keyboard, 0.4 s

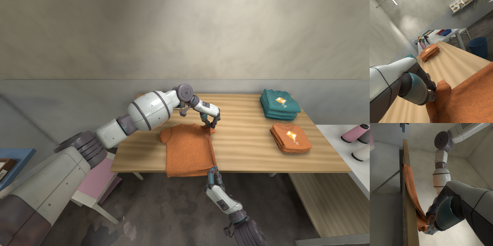R 133 633 271, 7 21 97, -81 -56 18, 0, tips 19 46 154, 29 62 155, 7 60 155. L 144 594 520, 20 98 0, -98 20 4, 0, tips 21 -50 154, 33 -66 156, 5 -63 155. Base. Head 0 48. Camera 672, 0 74 67, 100 0 0

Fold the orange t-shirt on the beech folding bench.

R> a7 r4 l15 L> a16 r7 l3
